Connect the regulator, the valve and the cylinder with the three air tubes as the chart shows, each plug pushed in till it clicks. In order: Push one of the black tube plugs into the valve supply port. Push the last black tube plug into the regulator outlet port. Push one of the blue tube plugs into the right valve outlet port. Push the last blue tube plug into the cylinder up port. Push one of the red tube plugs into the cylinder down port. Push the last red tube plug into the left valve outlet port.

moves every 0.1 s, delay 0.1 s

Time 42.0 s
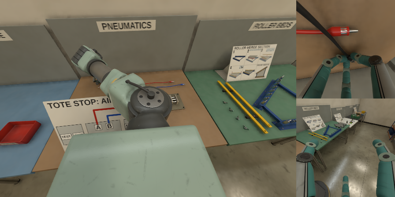C549 R584534147579535551537540416142t500418647i571541647m429541647e489554089 L396642424477591534420502440006t500523645i504499646m494499647e436554349 E585549

hold
L503490499
L505474496499501499500e494472492
L507455488492505501500t500484493i478512482m526512480e496456492
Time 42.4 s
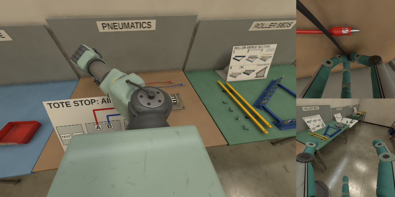C549 R584533147579535551537540416142t500418647i571541647m429541647e490554088 L397639423478591534420503440006t500522645i504499646m494499647e436550348 E585549

L511445479484511502500t500486495i481510486m523510484
L515448471477516503500t500484493i478511483m525512481
L517458468474518503500t500482492i476513481m528513479
L519468465473519503500t500481491i475513479m529514477
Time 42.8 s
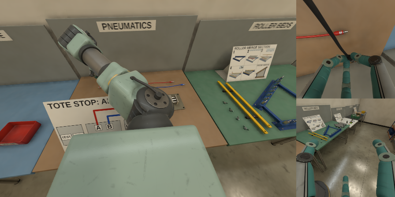C549 R584534147579535551537540416142t500418647i571541647m429541647e489554088 L401621414478597514411487455006t500523646i504499646m494499647e438533348 E585549

L520474462472520503500
L522478459472520503500
L523480456471519503500
L523482454472519504500
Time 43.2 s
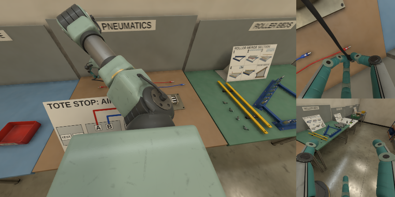C549 R584534147579535551537540416142t500418647i571541647m429541647e489554088 L409613398474596487405473486006t500522645i504499646m494499647e446521350 E585549

L524485452472519504500
L524488452472520503500
L524490452471519503500
L523492453472519504500
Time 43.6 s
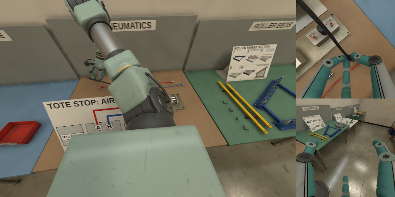C549 R584534147579535551537540416142t500418647i571541647m429541647e489554088 L417608381464585462407469520006t500522645i504499646m494499647e456512353 E585549

L523495454472519504500
L522498456472518504500
L521501459472518503500
L519505463472519503500
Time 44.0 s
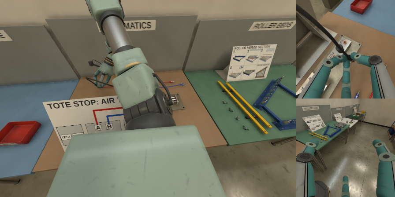C549 R584534147579535551537540416142t500418647i571541647m429541647e489554088 L424607364449566446417478551006t500522645i504499646m494499647e468510358 E585549

L517509466473519503500t500483492i477512482m527512479
L514517470474517504500t500487495i482510487m522510485
L512523474478515503500e521536522
L509525482485510502500e513534517
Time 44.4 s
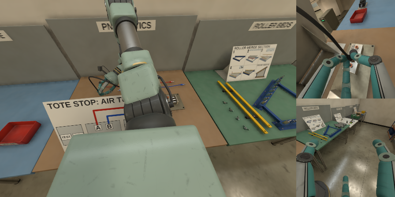C549 R584534147579535551537540416142t500418647i571541647m429541647e489554088 L430612352433545441432495573006t500523646i504499646m493499647e478519367 E585549

L505521490492505501500e506525511
L502513496
hold
hold
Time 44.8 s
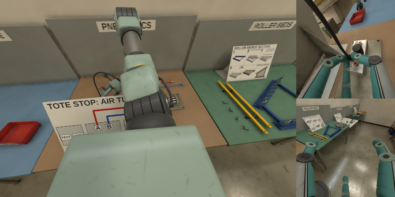C549 R584534147579535551537540416142t500418647i571541647m429541647e489554088 L431618350430540441435500576006t500523646i504499646m493499647e480526369 E585549

hold
hold
hold
L499499500
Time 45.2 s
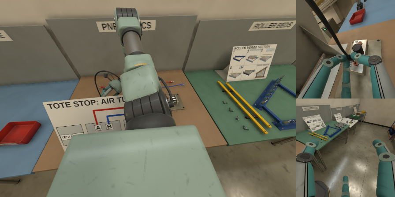C549 R584534147579535551537540416142t500418647i571541647m429541647e489554088 L431618350430540441435500576006t500523646i504499646m493499647e480526369 E585549

L498499500
hold
hold
hold
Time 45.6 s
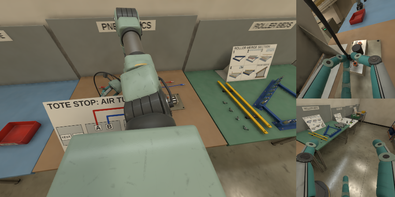C549 R584534147579535551537540416142t500418647i571541647m429541647e489554088 L431618350430540441435500576006t500523646i504499646m493499647e480526369 E585549

hold
hold
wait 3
L500500499501501498500
L500501500502501496500t500484492i479511483m525512481
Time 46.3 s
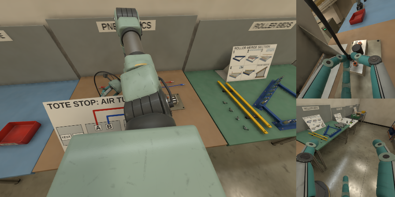C549 R584534147579535551537540416142t500418647i571541647m429541647e489554088 L431618350430541441435500576006t500523646i504499646m493499647e480526369 E585549

L499502500503500494500t500483492i478512482m526512480
L499502500503500494500i477512482
L499501499503500496500t500483492m527512480
hold
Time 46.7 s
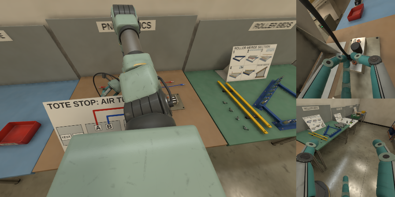C549 R584534147579535551537540416142t500418647i571541647m429541647e489554088 L430619350433547443436502577006t500523646i504499646m493499647e477523368 E585549

hold
hold
hold
L500499500
hold
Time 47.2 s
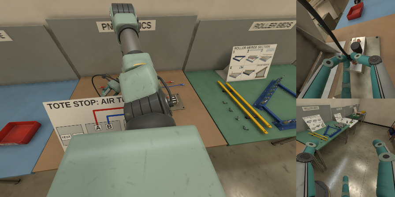C549 R584534147579535551537540416142t500418647i571541647m429541647e489554088 L430619350433548443436501577006t500523646i504499646m493499647e477523368 E585549

hold
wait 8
L500500499
hold
L500501499
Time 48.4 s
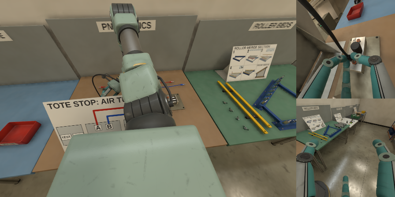C549 R584534147579535551537540416142t500418647i571541647m429541647e489554088 L431619350433548443436501577006t500523646i504499646m493499647e477523368 E585549

L500502499
L500504499
L500504499
L500504500
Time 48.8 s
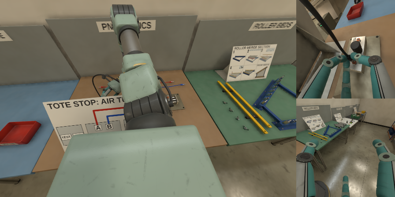C549 R584534147579535551537540416142t500418647i571541647m429541647e489554088 L431621350433548443436501577006t500523646i504499646m493499647e478524368 E585549

L500503500
hold
Lt500480491i475514479m529514477
Lt500478489i472515476m532515473
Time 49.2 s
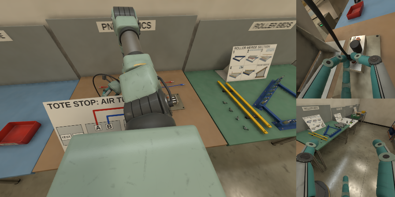C549 R584534147579535551537540416142t500418647i571541647m429541647e489554088 L430621350433548443436501577006t500522646i504499646m494499647e478525369 E585549

Lt500476487i470517472m534517469
hold
L500501500
L500504500
L500507500
L501509501
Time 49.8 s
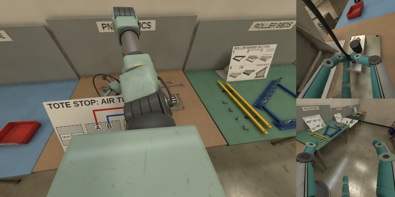C549 R584534147579535551537540416142t500418647i571541647m429541647e489554088 L431622350433548443436501577005t500522645i504499646m494499647e478526369 E585549

L501510501
L501511501
L501511501m533516470
Li469516472
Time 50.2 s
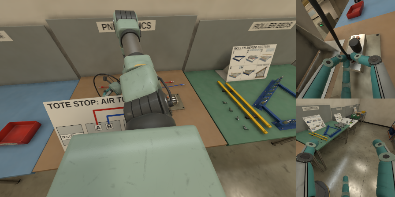C549 R584534147579535551537540416142t500418647i571541647m429541647e489554089 L430624350433547443435500576005t500522645i504499646m495500647e478529371 E585549

L501507501499500498500
L502507501
L502508501
hold
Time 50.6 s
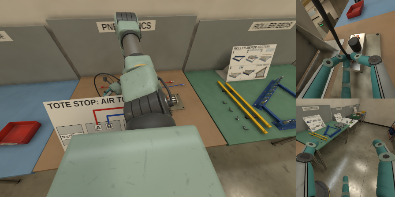C549 R584534147579535551537540416142t500418647i571541647m429541647e488554089 L430625350433547443435500576005t500522645i504499646m495500647e479529371 E585549

L502509501
hold
hold
hold
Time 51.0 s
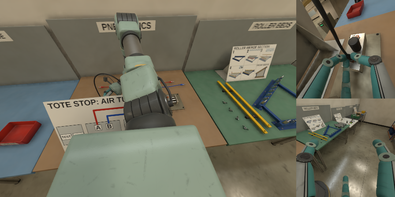C549 R584534147579535551537540416142t500418647i571541647m429541647e488554089 L430625351433547443435500576005t500522645i505499646m496500646e479530371 E585549

L501503501
L501498501
L501498501
hold
hold
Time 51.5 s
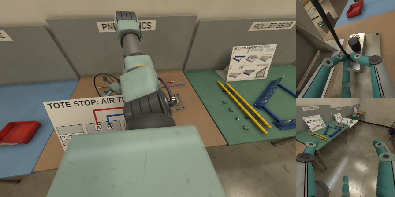C549 R584534147579535551537540416142t500418647i571541647m429541647e489554088 L431625350433548443435502576005t500522645i505499646m495500647e479528370 E585549

hold
L501498501
L501497501
hold
hold
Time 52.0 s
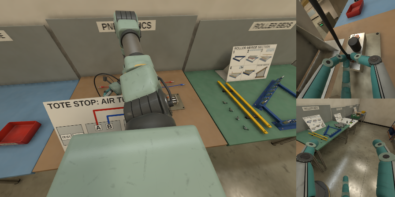C549 R584534147579535551537540416142t500418647i571541647m429541647e489554088 L431624350434548442435502576005t500522645i505499646m495500647e479528370 E585549

Lt500494496i484508489m517508487
Lt500513500i502497501m498496500
Lt500512498
Lt500512498
L500499500t500508500
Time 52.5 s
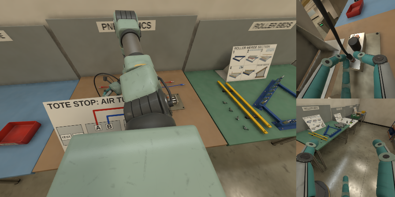C549 R584534147579535551537540416142t500418647i571541647m429541647e489554088 L431624350434548443435502576017t500534644i507496647m493496647e478528370 E585549

Lt500503502
Lt500500503
hold
hold
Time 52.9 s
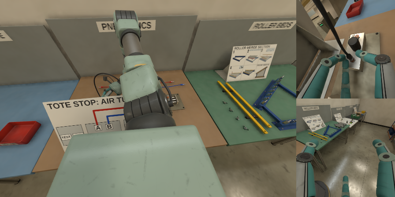C549 R584534147579535551537540416142t500418647i571541647m429541647e489554088 L431624350434548443436502576019t500536646i507496647m493496647e479528370 E585549

hold
hold
L509493508501500500500
L518488518502498501500
L524484528508491503500
